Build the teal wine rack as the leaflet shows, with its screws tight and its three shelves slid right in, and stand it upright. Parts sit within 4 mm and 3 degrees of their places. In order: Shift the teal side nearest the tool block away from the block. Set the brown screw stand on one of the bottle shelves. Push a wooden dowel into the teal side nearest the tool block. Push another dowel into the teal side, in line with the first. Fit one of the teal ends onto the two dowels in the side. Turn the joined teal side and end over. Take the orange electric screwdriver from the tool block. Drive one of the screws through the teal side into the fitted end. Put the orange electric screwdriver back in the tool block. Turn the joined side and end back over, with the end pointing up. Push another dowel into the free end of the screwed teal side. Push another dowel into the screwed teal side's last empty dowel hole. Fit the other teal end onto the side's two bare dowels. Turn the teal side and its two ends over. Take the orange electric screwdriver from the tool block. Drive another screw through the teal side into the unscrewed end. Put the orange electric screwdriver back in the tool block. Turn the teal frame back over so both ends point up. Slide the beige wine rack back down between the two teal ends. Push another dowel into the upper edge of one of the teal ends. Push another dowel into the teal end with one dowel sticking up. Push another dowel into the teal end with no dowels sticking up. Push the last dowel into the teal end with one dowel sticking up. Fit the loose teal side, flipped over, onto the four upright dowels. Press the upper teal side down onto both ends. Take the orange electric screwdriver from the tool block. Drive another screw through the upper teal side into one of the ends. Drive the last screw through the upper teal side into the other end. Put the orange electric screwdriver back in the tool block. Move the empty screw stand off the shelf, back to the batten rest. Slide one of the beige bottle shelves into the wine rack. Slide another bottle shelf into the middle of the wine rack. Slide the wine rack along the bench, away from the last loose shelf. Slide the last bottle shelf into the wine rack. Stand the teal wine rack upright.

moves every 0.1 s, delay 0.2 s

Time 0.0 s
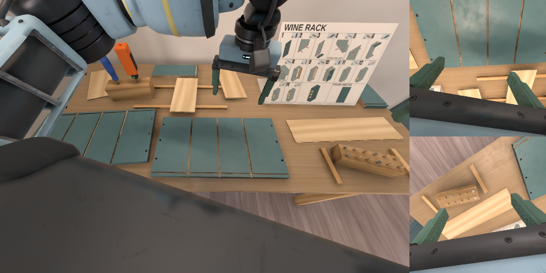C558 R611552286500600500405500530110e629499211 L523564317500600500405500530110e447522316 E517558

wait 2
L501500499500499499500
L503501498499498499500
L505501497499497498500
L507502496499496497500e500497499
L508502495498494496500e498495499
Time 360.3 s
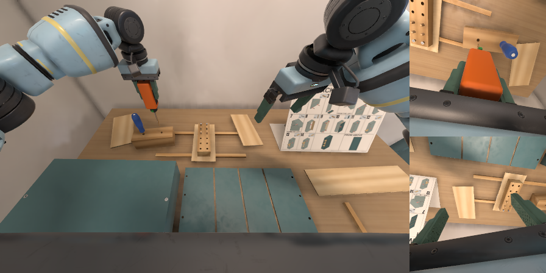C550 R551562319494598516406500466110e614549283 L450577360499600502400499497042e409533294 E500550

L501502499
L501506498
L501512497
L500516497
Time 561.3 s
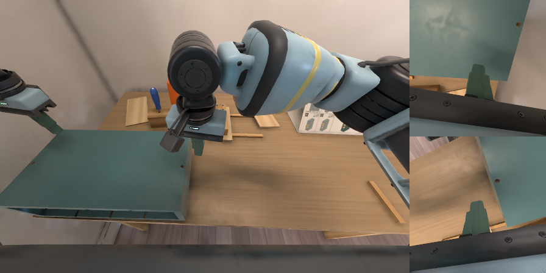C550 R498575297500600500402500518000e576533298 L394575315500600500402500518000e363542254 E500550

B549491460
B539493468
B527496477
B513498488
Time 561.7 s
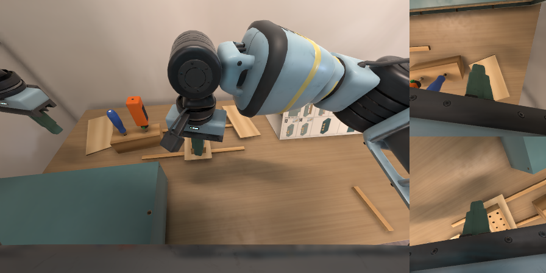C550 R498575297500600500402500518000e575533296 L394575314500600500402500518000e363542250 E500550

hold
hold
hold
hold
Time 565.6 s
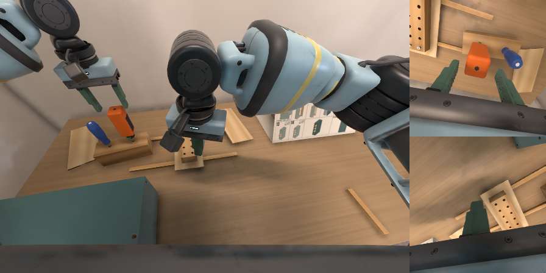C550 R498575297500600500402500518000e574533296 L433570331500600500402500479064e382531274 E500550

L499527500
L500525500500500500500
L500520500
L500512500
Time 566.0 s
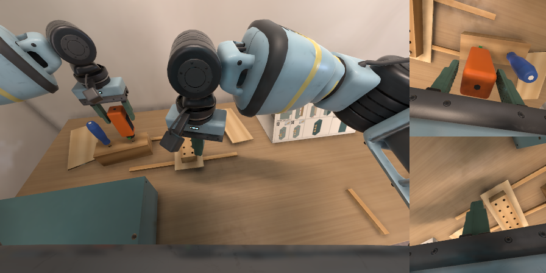C550 R498575297500600500402500518000e574533296 L433582330500600500402500480064e381535274 E500550

L500506500
hold
hold
hold
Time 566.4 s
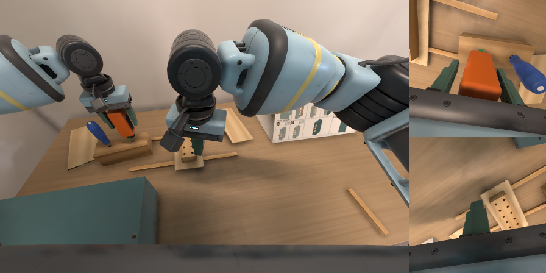C550 R498575297500600500402500518000e574533296 L433585331500600500402500480064e380537274 E500550

L500499500500500500460
L500499500500500500460
L500500500500500500460
L500500500500500500460
L501500500500500500490
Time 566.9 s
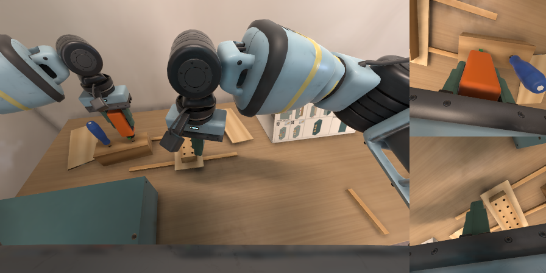C550 R498575297500600500402500518000e574533296 L432585330500600500402500480042e380537274 E500550

L501500500500500500490
L501500500500500500490
hold
hold
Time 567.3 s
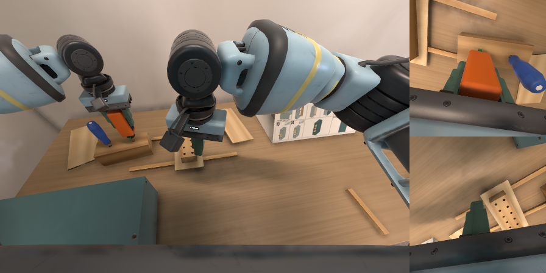C550 R498575297500600500402500518000e574533296 L433585330499600500402499480042e381536274 E500550

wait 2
L501496500
L501490500
L500479501
L500471500
L501466500
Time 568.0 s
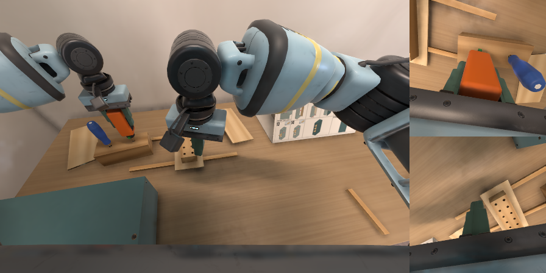C550 R498575297500600500402500518000e574533296 L433583330499600500402499480042e381535274 E500550

L501465500e503482499
L500466500
L500469500
L500477500
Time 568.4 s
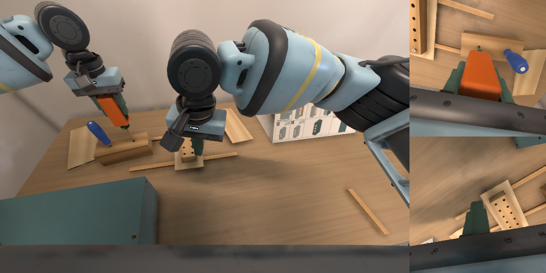C550 R498575297500600500402500518000e574533296 L433568330500600500402500480042e382528274 E500550

L500485499
L500493500
L500497500
hold
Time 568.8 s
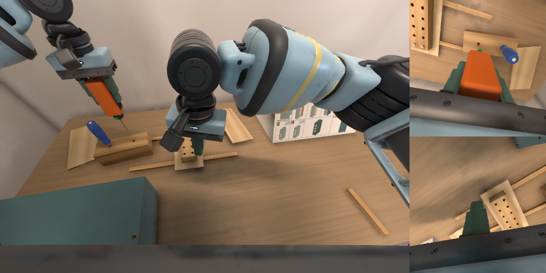C550 R498575297500600500402500518000e574533296 L433560330500600500402500480042e383526275 E500550

hold
R506499503501500500500 L505499503500501500500
R513498506502500500500 L512499507500503500500
R525497512504500499500 L524499513500505500500
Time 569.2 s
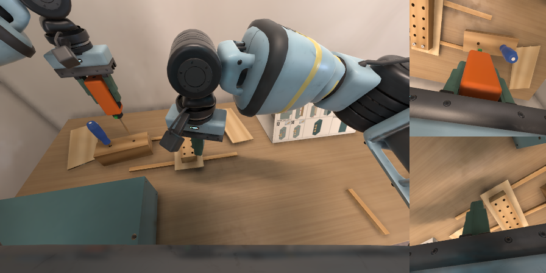C550 R499575298500600501402500518000e575533296 L433560331500600500402500480042e384525275 E500550

R534496516506500499500 L534498518500506500500
R540495519506500499500 L540498521500507500500
R541495520506500499500 L542498522501508500500e538493521
R538495519507500498500 L542499522501508500500e540493519
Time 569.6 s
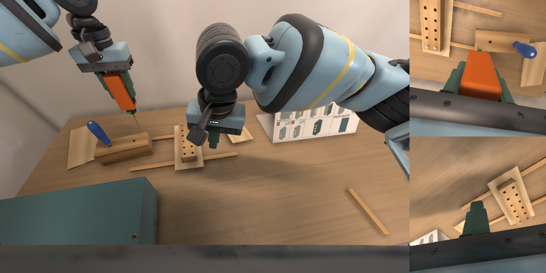C550 R512573304501600508402500518000e587532293 L446560338500600499401500489042e396525283 E500550

R534496516506500498500 L542499522501508500500e543496518
R524497511504500499500 L541501522500508500500e546497516
R514499506 L539503521500508500500
R505499503501500500500 L533507517501506500500
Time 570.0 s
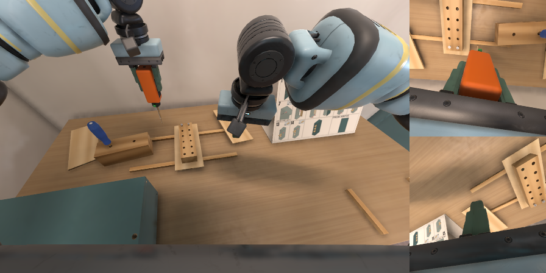C550 R526572311503599516402500518000e599532289 L464560348500600500400500501042e414523292 E500550

L525512513501505500500
L516512509
L509508505
L504504502500501500500
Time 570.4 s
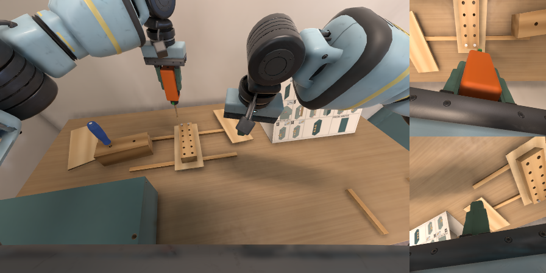C550 R527572312503599517402500518000e600532288 L476565353500600500400500508042e428525295 E500550

hold
hold
hold
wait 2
R500499499
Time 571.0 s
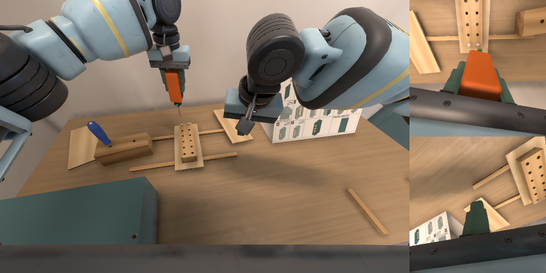C550 R527572312503599517402500518000e600532288 L477566354500600500400500509042e429526295 E500550

hold
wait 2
L500501499
L499502499
hold
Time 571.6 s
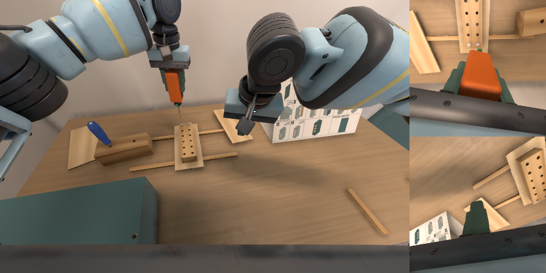C550 R527572311503599517402500518000e600532288 L477566354500600500400500509042e429526295 E500550

hold
hold
L501502500
L501505500
L501507500
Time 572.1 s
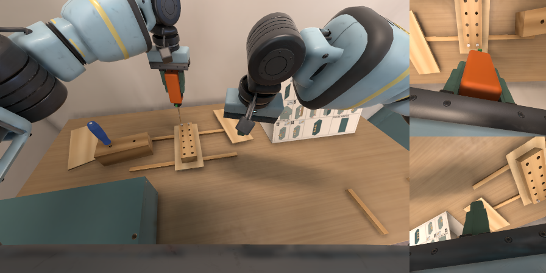C550 R527572311503599517402500518000e600532288 L477567354500600500400500509042e429526295 E500550

L500507501
L500506500
L500505500
L500507500
